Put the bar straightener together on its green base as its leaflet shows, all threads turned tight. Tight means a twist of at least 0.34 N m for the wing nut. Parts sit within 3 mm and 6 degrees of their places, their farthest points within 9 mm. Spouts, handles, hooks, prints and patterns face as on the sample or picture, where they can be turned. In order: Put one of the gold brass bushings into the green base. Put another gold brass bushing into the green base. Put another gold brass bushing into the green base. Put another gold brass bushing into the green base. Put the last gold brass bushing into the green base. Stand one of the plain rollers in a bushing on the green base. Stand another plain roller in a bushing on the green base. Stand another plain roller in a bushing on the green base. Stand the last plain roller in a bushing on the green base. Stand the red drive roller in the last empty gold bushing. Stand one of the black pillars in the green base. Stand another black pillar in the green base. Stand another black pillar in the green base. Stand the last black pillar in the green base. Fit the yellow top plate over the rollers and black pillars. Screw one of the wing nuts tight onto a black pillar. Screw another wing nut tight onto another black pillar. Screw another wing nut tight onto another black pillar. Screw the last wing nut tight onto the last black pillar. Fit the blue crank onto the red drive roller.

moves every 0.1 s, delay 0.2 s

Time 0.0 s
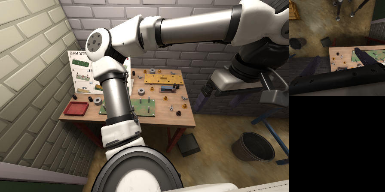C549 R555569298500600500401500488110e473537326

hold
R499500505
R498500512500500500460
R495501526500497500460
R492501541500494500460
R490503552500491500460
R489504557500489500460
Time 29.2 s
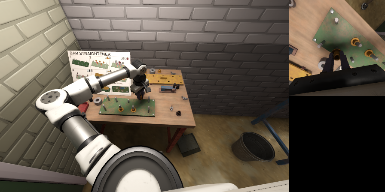C549 R493638365500600500432500427020e427575304

R500510500
R500506500
hold
hold
R500504500
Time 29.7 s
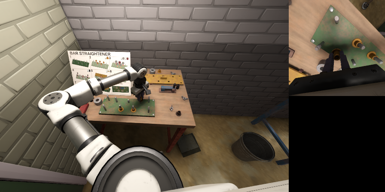C549 R493642365500600500432500427020e427577304

R500510500
R500517500
R500519500
R500516500
R500511500
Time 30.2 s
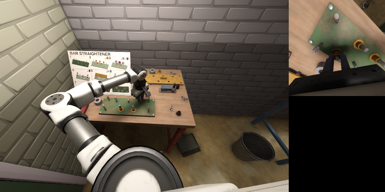C549 R493647365500600500432500427020e427579304

hold
hold
R500501500499500500511
hold
R500501500500500500500
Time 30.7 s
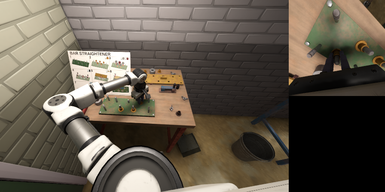C549 R493651365500600500432500427020e428581305

hold
hold
hold
R500499500
R500494500
R500486500
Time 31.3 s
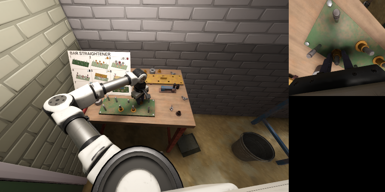C549 R493651365500600500432500427031e428581305

R500472500
R500460500500500500514
R500451501500502500500
R500448502500505500500e501478500
R498446505500507500500
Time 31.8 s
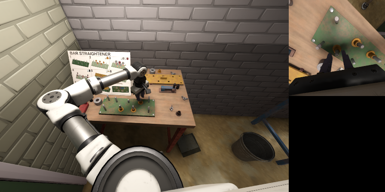C549 R493638365500600500432500427031e427576304

R497447508500508500500
R496448512500509500500
R496449516500509501500
R494451522500509501500
R491455528500509500500
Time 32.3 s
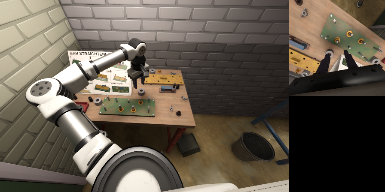C549 R492611369501600500422500437045e429564305

R489462535500509500500
R487469540500509500500
R486479543500508501500
R486487542500506501500
R489494533501504501500
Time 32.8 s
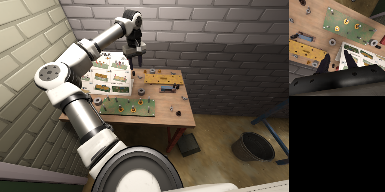C549 R487591386501600500413500450045e438554312

R493498522501502500500
R496501510
hold
hold
hold
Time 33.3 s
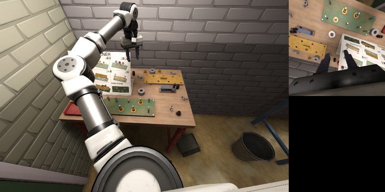C549 R483588398500600500411500455045e447553319

hold
B505496500
B515488500
B526478500
B536470500
B542465500
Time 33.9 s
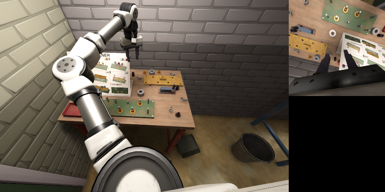C549 R483588398500600500411500454045e446553318

R500500501 B546462500
B548461500
B547462500
B542465500
B535471500
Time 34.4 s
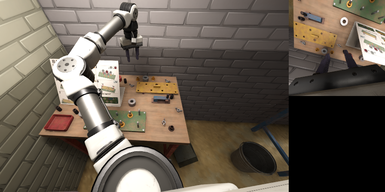C549 R483589398500600500411500455045e445553316

B526479500
B515488500
hold
hold
hold
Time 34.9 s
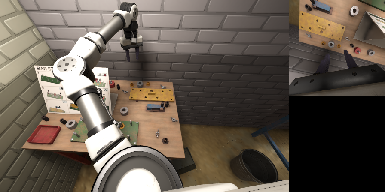C549 R483589398500600500411500455045e446552318

hold
hold
hold
hold
R497501506
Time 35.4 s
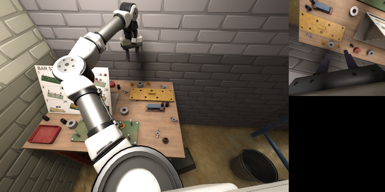C549 R483589398500600500411500455045e446553318

R493504513
R489514522
R486526527
R487539526
R490548520
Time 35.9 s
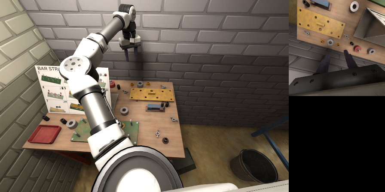C549 R480592404500600500411500455045e449554321

R493553514
R495555509
R497553506
R498548503
R500536501
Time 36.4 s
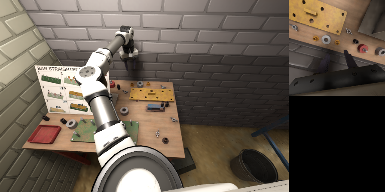C549 R476618412500600500411500455045e453566325

R500523500
R500510500
R500503500
hold
hold
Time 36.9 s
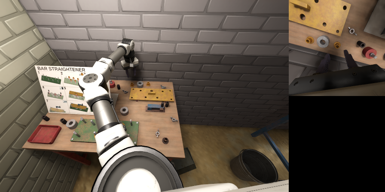C549 R475631413500600500411500454045e452574326

Re500494499
Re501486500
Re502478499
Re505474501
R499501500e506475500
Re508475500
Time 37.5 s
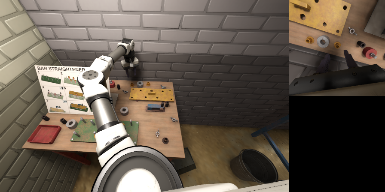C549 R476631413500600500411500454045e453566326

Re509477500
Re511478501
R500500499e513478502
Re512482502
hold
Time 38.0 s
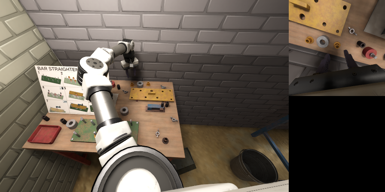C549 R475631413500600500411500455045e458555326

R500500500
hold
hold
hold
R499506500
R499515501e496514502
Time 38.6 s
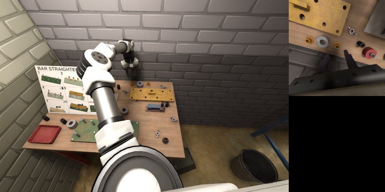C549 R475631413500600500411500455045e459552326

R499530501
R500541501
R500542500
R500537500
R500527500
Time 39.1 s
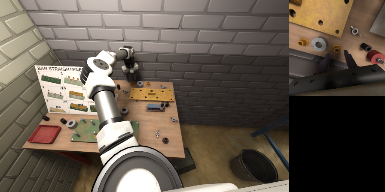C549 R475644413500600500411500454045e458559327

R501518500
R500509500500500500500
hold
hold
R500499500500500500460
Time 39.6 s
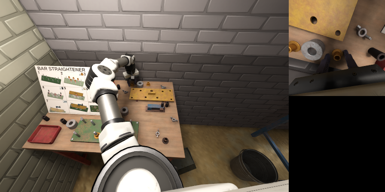C549 R475655413500600500411500455045e459567329

R500500500500500500460
R500500500500500499460
hold
R500500500500500500500
R500500500500500500470
hold
R500500500500500500500
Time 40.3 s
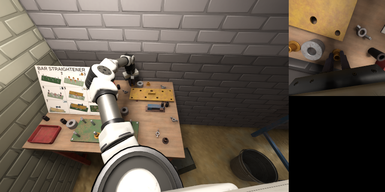C549 R475655413501600500411500455020e459567329

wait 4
R500492500
R500483499
R499469492
R499461483
R499461468e473463476
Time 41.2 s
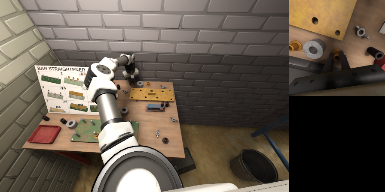C549 R475652413501600500411500455020e458565328

R500468455e466465468
R499477446e460475462
R499484443e458488460
R500491441e459498460
R500495441e463500460
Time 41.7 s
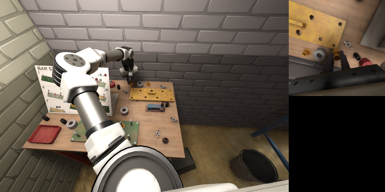C549 R475635396500600501411500455020e444549315

R499498440e465505459
R499499440e469506459
R497500440e471510457
R495500441e475506456
R492500441
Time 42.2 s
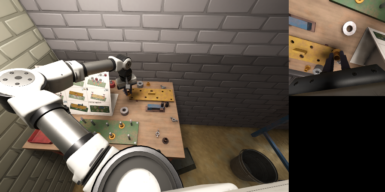C549 R474632366500600501411500455020e425549294

R488500442
R481501445
R474501450e484511441
R463501463e485519441
R455503476
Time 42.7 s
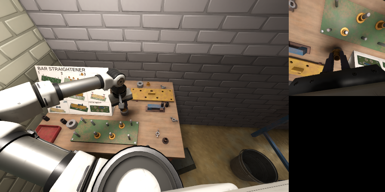C549 R469632337500600501411500455020e414548269

R454510486
R460518490
R474521495
R488519498
R497511500
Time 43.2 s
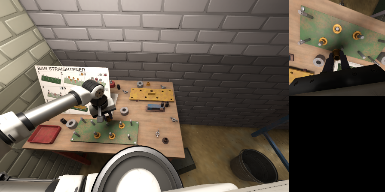C549 R448636324501600500411501455020e410555245

hold
hold
hold
R500504499
R500507498
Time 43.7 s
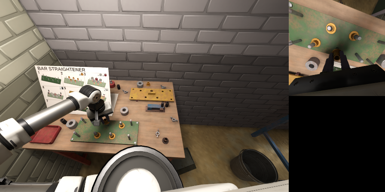C549 R445641323500600500411500455020e409557244

R500508498
R500508499
R500510500
R500512501
R500514500
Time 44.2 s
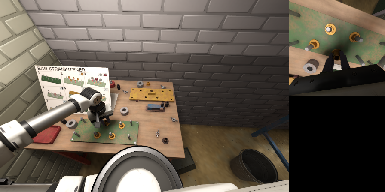C549 R445644323500600500411500455020e409559244

R500514500
R500511500
R500507500
hold
hold
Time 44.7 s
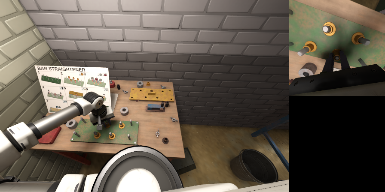C549 R445651323500600500411500455020e408562246

R500502500500500500511
hold
hold
hold
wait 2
R500498500
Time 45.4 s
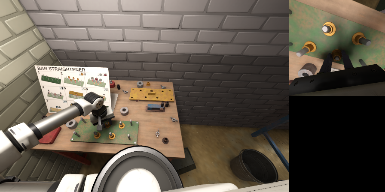C549 R445651323500600500411500455031e408563246

R500492500
R500484501
R503476504
R507472509500500500514
R516475523500501501500
